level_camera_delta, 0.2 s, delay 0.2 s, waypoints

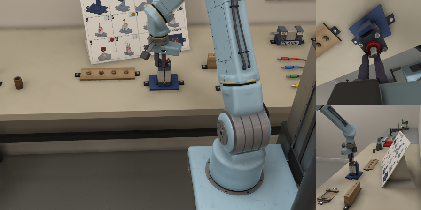R 9 792 1141, 0 100 0, 96 0 -28, 12. Camera 901, 1 66 75, 100 -1 0

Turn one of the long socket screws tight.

R499500503500563500488
